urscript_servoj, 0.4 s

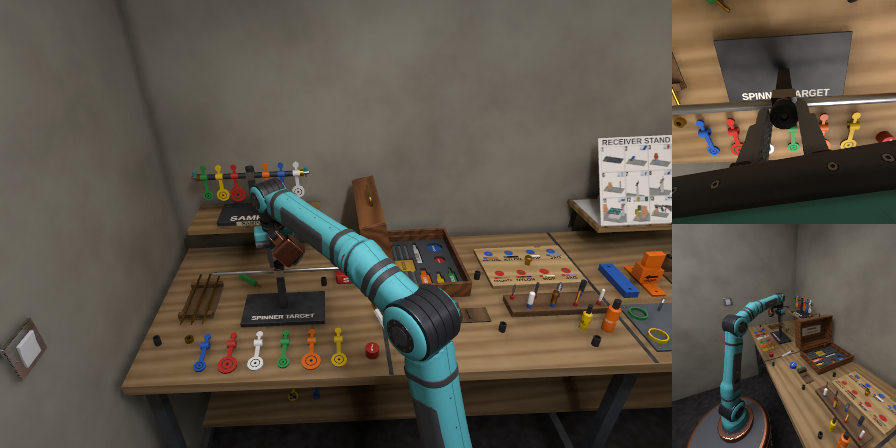R joints -8 12 76 0 92 -152, 767 101 195, 0 0 -100, -34 -94 0, 28. Base. Camera -215 454 939, 74 -42 -52, -51 -86 -4
servoj([-0.1421, 0.2034, 1.3230, 0.0015, 1.6125, -2.6483])
rq_move(190)
set_base([0.000, 0.000, 0.0000])

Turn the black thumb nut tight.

servoj([-0.1421, 0.2036, 1.3213, 0.0012, 1.6147, -2.5746])
rq_move(255)
set_base([0.000, 0.000, -0.0001])
